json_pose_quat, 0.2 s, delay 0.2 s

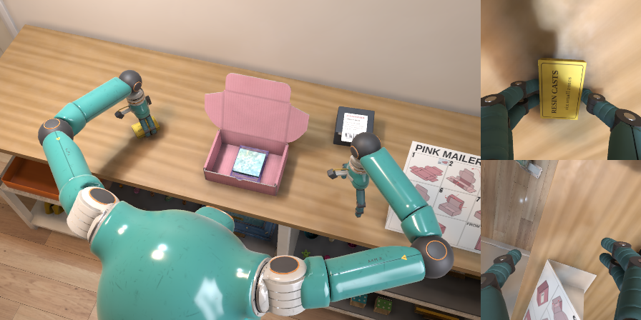R 431 -309 166, 0 -1 -100, 87 49 0, 108, tips 0 -64 145, 12 62 147, -12 62 147. L 516 434 17, 2 -1 -100, 61 79 0, 50, tips 0 33 145, 12 -34 146, -12 -34 147. Base. Camera -322 -329 1459, 48 23 -84, 38 -92 -4
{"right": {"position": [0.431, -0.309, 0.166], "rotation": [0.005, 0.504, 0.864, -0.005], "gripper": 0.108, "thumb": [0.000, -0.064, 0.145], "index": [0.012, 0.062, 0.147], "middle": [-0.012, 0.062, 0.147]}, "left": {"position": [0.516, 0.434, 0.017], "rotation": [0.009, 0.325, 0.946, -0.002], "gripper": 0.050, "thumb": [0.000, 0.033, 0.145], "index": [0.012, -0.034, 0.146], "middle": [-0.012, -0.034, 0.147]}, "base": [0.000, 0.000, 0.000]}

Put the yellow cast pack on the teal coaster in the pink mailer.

{"right": {"position": [0.431, -0.308, 0.166], "gripper": 0.109}, "left": {"position": [0.515, 0.435, 0.037], "rotation": [0.010, 0.325, 0.946, 0.000], "gripper": 0.034, "thumb": [0.000, 0.017, 0.141], "index": [0.012, -0.022, 0.144], "middle": [-0.012, -0.019, 0.144]}}
